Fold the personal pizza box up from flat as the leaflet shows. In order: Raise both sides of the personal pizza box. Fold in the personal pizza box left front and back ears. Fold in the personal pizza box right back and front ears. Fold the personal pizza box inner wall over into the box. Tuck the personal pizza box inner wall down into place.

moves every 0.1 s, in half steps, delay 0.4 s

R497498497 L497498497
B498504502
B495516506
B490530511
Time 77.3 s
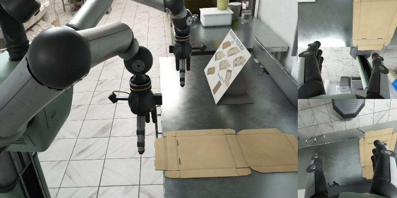C530 R489631432499600500512500599126t500425645i523574647m500574647r477574647e461541364 L528634533499600499488499401126t500576645i523426647m500426647r477426647e462545565

B485542515
B482549519
B481552520
B483547518
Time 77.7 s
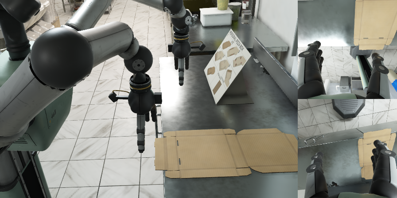C530 R489632435499600500510500599126t500425645i523574647m500574647r477574647e461541368 L526634537499600500489500401126t500576645i523426647m500426647r477426647e460545568

B486538514
R502502486 B491524509
B496510504
hold
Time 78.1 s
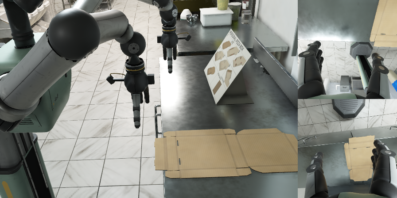C530 R484631466499600499505501600126t500425645i523574647m500574647r477574647e460541392 L515635570499600499494499400126t500576645i523426647m500426647r477426647e449545593

hold
hold
hold
hold
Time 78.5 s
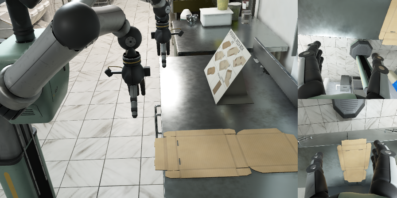C530 R481631477499600499502501600126t500425645i523574647m500574647r477574647e459541406 L510634582499600499497499400126t500576645i523426647m500426647r477426647e442544606

hold
hold
hold
hold
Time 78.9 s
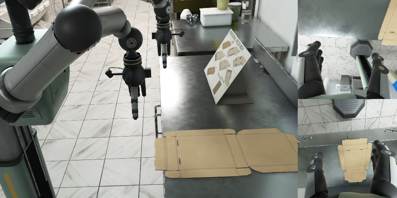C530 R482631476499600500502500600126t500425645i523574647m500574647r477574647e460541406 L511634581499600499497499400126t500576645i523426647m500426647r477426647e442545606

hold
L496498502
L495496506498498499500
L494494510498496499500
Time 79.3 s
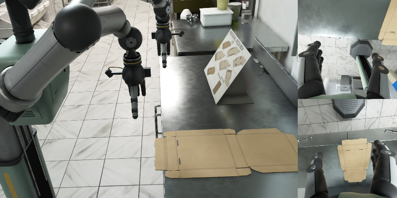C530 R482631476499600500502500600126t500425645i523574647m500574647r477574647e459541407 L511634581499600499497499400126t500576645i523426647m500426647r477426647e442545606

L494492516500494497500
L493492520498494496500e486498507
L492492525498492496500e481498510
L489490531495490496500e477500514
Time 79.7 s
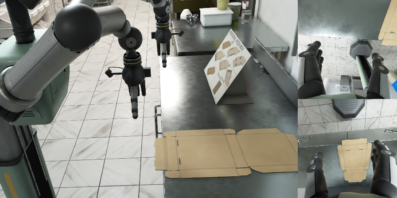C530 R482631476499600499502501600126t500425645i523574647m500574647r477574647e460541407 L510634582499600499498499400126t500576645i523426647m500426647r477426647e441545607

L485490535494488495500e473504519
L483492538494488495500e468506522
L482494540494486495500e466508524
L482494540492484493500e462512525
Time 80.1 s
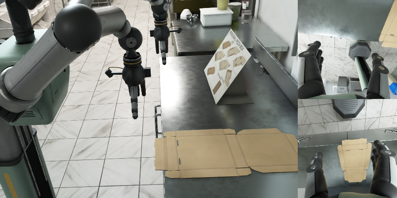C530 R482631476499600500502500600126t500425645i523574647m500574647r477574647e459541407 L509633587502600497503497400126t500576645i523426647m500426647r477426647e438545609

L479498540490484494500e459516528
L476504537490484494500e457520529
L474508536487484494500e455524530
L475512532485486493500e457530529
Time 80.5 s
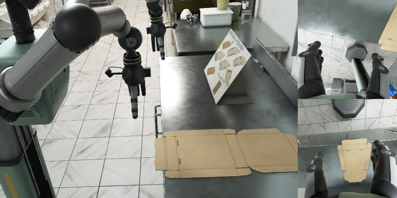C530 R482631476499600500502500600126t500425645i523574647m500574647r477574647e459541406 L507632596507599492513491401126t500576645i523426647m500426647r477426647e430546615

L476516524482486493500e458536530
L478522516481486494500e461544530
L481526507481488494500e464550530
L483532498478488494500e465556528
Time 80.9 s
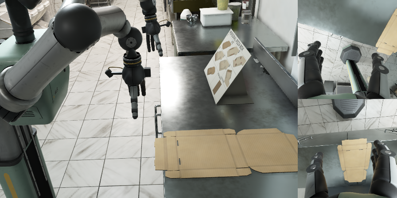C530 R482631476499600500502500600126t500425645i523574647m500574647r477574647e460541406 L502633604513598483524480405126t500576645i523426647m500426647r477426647e419551622

L489534488477490493500e473558525
L494538476476494495500
L496538468476496495500
L500540463476494497500e494568516
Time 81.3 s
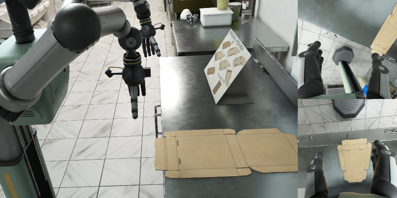C530 R482631476499600500502500600126t500425645i523574647m500574647r477574647e460541406 L499639607520593470532465412126t500576645i523426647m500426647r477426647e409561629

L501540459479494500500e502570513
L504540453480496501500e511570509
L510538443480500501500e519566509
L514536432480502501500e529564504
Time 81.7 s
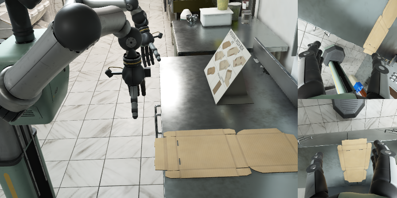C530 R482631476499600500502500600126t500425645i523574647m500574647r477574647e460541406 L498647601525585454535448422126t500576645i523426647m500426647r477426647e404574634

L517530425483504501500e535562499
L518524418486508501500e542558497
L518520412487510502500e548548491
L520514409489512504500e557538486
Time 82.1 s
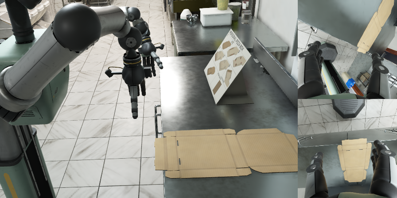C530 R482631476499600500502500600126t500425645i523574647m500574647r477574647e459541406 L501657588524577440537436433126t500576645i523426647m500426647r477426647e407592636

L519510408492514503500e563532483
L516506408494514500500e564520484
L513502408497516500500e565512480
L511496411500516500500e565506477
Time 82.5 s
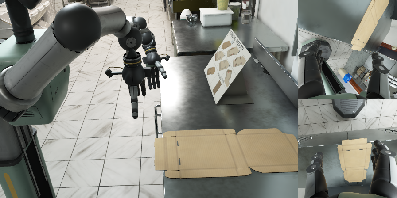C530 R482631476499600499502501600126t500425645i523574647m500574647r477574647e459541406 L504661572519571432534431436126t500576645i523426647m500426647r477426647e414600635

L508496417503516500500e569498475
L506494426506516500500e568488474
L505494430508516499500e563482470
L503494436508516499500e559474469
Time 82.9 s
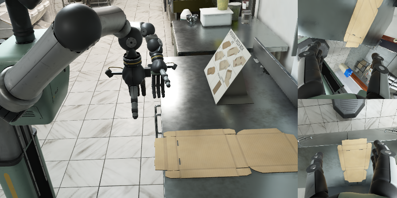C530 R482631476499600499502501600126t500425645i523574647m500574647r477574647e459541406 L508662552510569428527429435126t500576645i523426647m500426647r477426647e428605631

L502492446511514499500e556468469
L501492456514514496500e550466469
L499494465514512496500e542462470
L499494470515510497500e540458466
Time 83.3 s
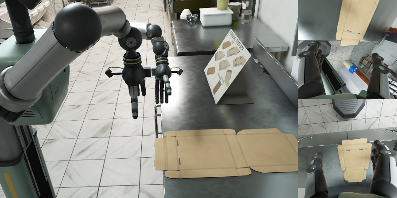C530 R482631476499600499502501600126t500425645i523574647m500574647r477574647e459541406 L509662536501572431519432429126t500576645i523426647m500426647r477426647e441603626

L501494477517510496500e537460469
L503494484517508496500e532456469
L504492490517506496500e526456473
L504492495517506496500e524458473
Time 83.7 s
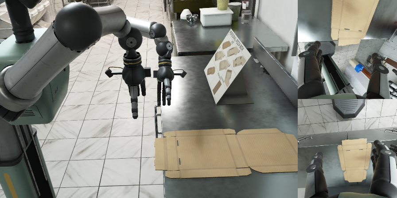C530 R482631476499600499502501600126t500425645i523574647m500574647r477574647e460541407 L509661528496579439510439421126t500576645i523426647m500426647r477426647e452595619

L504494498515506495500e519460475
L506494502515504495500e517460475
L505492504514502496500
L505492504512502495500e511468478
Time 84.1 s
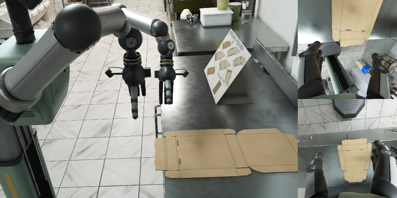C530 R482631476499600499502501600126t500425645i523574647m500574647r477574647e459541407 L510660525495586449504449414126t500576645i523426647m500426647r477426647e458585613

L503494505511502496500e507470482
L503492505508502497500
L503494505507500498500e505482488
L502494504507500498500e505482488
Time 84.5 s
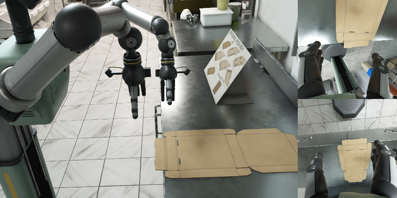C530 R482631476499600500502501600126t500425645i523574647m500574647r477574647e459541407 L512659527497591459500459409126t500576645i523426647m500426647r477426647e461577609

L499496502e505490491
L497498500
L498498499
hold
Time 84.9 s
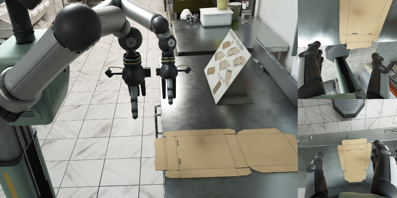C530 R482631476499600499502501600126t500425645i523574647m500574647r477574647e459541407 L513658528499594465498465406126t500576645i523426647m500426647r477426647e462572606

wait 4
L496496499
hold
hold
L497498497
hold
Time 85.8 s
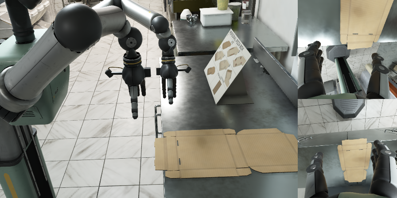C530 R482631476499600500502501600126t500425645i523574647m500574647r477574647e460541407 L513658529499594466498466406126t500576645i523426647m500426647r477426647e462571605

R498500499500498500500t500502500i500498500m500498500r500498500 Lt500497500i500503500m500503500r500503500
R501502496500494500500t500506500i500494500m500494500r500494500 L498500499t500494500i500506500m500506500r500506500
R507508492503486500500t500509500i500491500m500491500r500491500 L498502499t500491500i500509500m500509500r500509500
R513514488504476498500t500510500i500490500m500490500r500490500 L500506497t500490500i500510500m500510500r500510500
R520520483506466500500t500510500i500490500m500490500r500490500 L503508497498500499500t500490500i500510500m500510500r500510500
R527526481507456498500t500508500i500490500m500490500r500490500 L504510495t500492500i500510500m500510500r500510500
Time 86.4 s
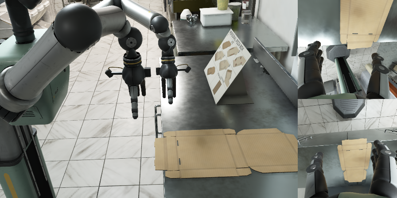C530 R482632476499600499502501600126t500425645i523573647m500573647r477573647e460541407 L513658528499594466498466406126t500575645i523427647m500427647r477427647e462571605

R531532479508448497500t500506499i500489499m500489499r500489499 L504512498t500494500i500511500m500511500r500511500
R535538478510442495500t500506499i500489499m500489499r500489499e504522477 L504514498497500500500t500494500i500511500m500511500r500511500
R539540476511434494500t500506500i500489500m500489500r500489500e504522477 L505516497t500493500i500511500m500511500r500511500
R541542477512428492500t500508499i500489500m500489500r500489500e505524476 L504518495497500500500t500492499i500511500m500511500r500511500
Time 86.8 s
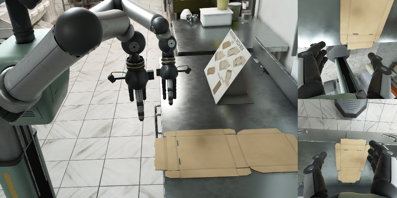C530 R485635474499600502484498599107t500436646i523561647m500561647r477561647e460543404 L513659528499594465498465406107t500564645i523439647m500439647r477439647e462571605

R542546476512424489500t500509499i500489500m500489500r500489500 L505518494t500492499i500511500m500511500r500511500
R541548477512420486500t500510500i500489500m500489500r500489500 L507520495498500499500t500491500i500512500m500512500r500512500
R542548479513416485500t500510500i500489500m500489500r500489500 L508520497496500499500t500491500i500512500m500512500r500512500
R541548480513416482500t500510500i500488500m500488500r500488500e509526487 L505522497t500490500i500512500m500512500r500512500
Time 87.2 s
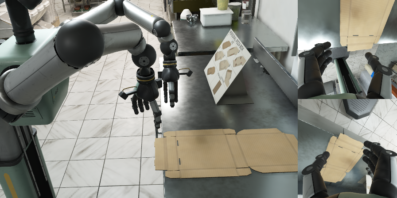C530 R493643470499600509444492582086t500443645i523548646m500548646r477548646e461548398 L515663528499593464498464407087t500557646i523452647m500452647r477452647e463574605

R540548479513414479500t500510500i500489500m500489500r500489500e510534485 L507524498497500500500t500490500i500507500m500507500r500507500
R537546479513414476500t500510500i500495500m500495500r500495500e511546478 L508522497496500499500t500490500i500506500m500506500r500506500
R532548478513416476500t500511500i500496500m500496500r500496500e512558474 L505522497t500489500i500504500m500504500r500504500
R528546477514418475500t500512500e508550475 L507520498498500499500t500489500
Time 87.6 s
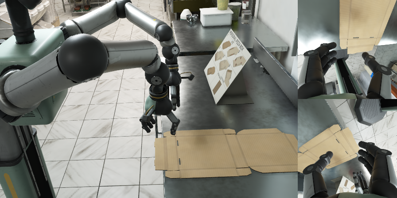C530 R504655465500598520404494528061t500455645i523533646m500533646r477533646e463555393 L517668527499592461498461408061t500546645i523468647m500468647r477468647e465577604

R525544477514420472500t500502500e505550476 L507520495496500499500t500498499
R522542477512424471500t500509498i500494499m500494499r500494499e504550477 L505520497t500491498i500506499m500506499r500506499
R520540477511428472500t500502500i500499500m500499500r500499500e503550479 L507520498t500497500i500501500m500501500r500501500
R517536478511434472500t500502500e502538486 L505518497497500500500t500495500
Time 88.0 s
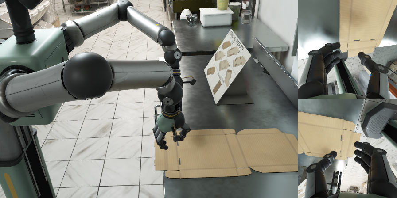C530 R511665461500596528404508472043t500464645i523526646m500526646r477526646e464563388 L519673526499591459498459409044t500536645i523474647m500474647r477474647e466580603

R514534478509440474500t500507498i500498499m500498499r500498499e499536483 L504516498i500500499m500500499r500500499
R511530478508448475500t500500501i500502500m500502500r500502500e499534486 L504512498498500499500i500498500m500498500r500498500
R508528478507454477500t500501501e498528487 L503512497498500499500
R507520482506462481500e499524492 L501508498
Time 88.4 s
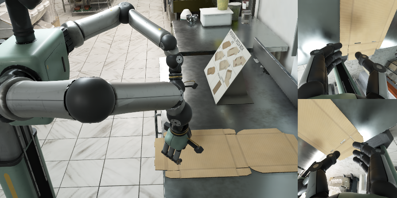C530 R517675456500593538444531423032t500472644i523522646m500522646r477522646e465575382 L521678525499590457498457410033t500528645i523478647m500478647r477478647e468583602

R505516485505470485500e501524496 L500506500497500500500
R502510491502480489500e501516498 L500504500
R501506496501488493500 L500502500
hold
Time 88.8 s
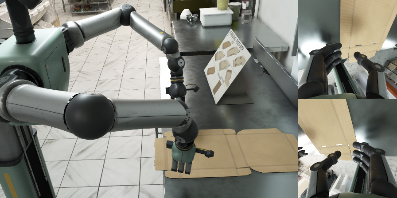C530 R520681452501590543479542412031t500474645i523523646m500523646r477523646e464580379 L522681525499590456497456410032t500526645i523477646m500477646r477477646e468585602

hold
hold
hold
R497498500
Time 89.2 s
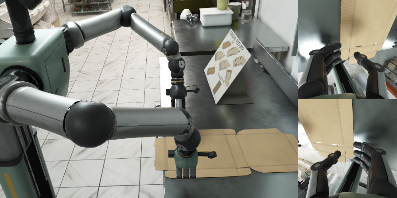C530 R521684450501589545498545411032t500474645i523524646m500524646r477524646e463583378 L523682525499589455498455411033t500526645i523476647m500476647r477476647e469586602

R496498502 L499500502
hold
L497498500
hold
L497498500
R497504500 L497504500
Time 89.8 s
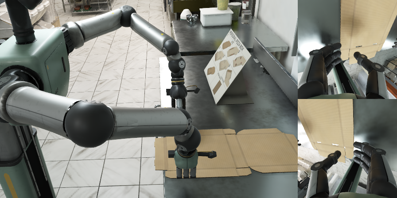C530 R521684450501589545498545411032t500474645i523524646m500524646r477524646e463583378 L523683525499589455498455411033t500526645i523476647m500476647r477476647e469586601

R499518502 L498518499
R502534504501500498500 L498530496
R502544507 L498540496500498500500
R500542506 L498540496
R499532507 L498530493
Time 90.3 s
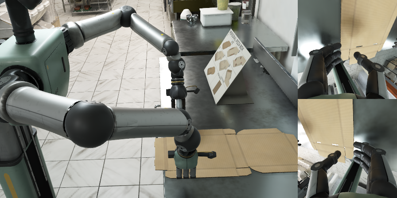C530 R521685450501589545498545411032t500474645i523524646m500524646r477524646e464583378 L523683525499589455498455411033t500526645i523476647m500476647r477476647e469586602

R498518509 L497516492
R496506510r500501501 L497506492
R497506513i500501501m500501501 L498502490
R498506514m500502501 L501500487
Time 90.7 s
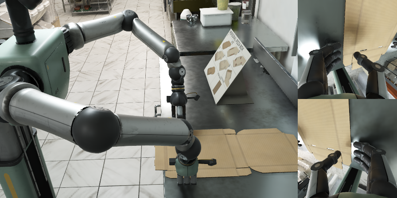C530 R522694451501589546498546411032t500474645i523524646m500524646r477524646e466588380 L523692524499589455499455411033t500526645i523476647m500476647r477476647e470591600

R498506514r500503502 L501498487
R497506513i500503502m500503502 L499498489
R494506510r500504502 L498498490
Li500501500m500501500
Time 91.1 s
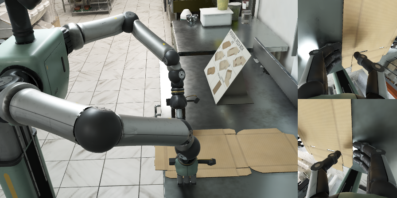C530 R522695453501589545498545411030t500474645i523522646m500522646r477522646e467590381 L523694522499589455498455411033t500526645i523476647m500476647r477476647e471592598

Rm500502501r500503501 Lr500502500
R495510506r500503501 Lm500503500
hold
R495506506i500502500 Li500503499m500504499r500503499
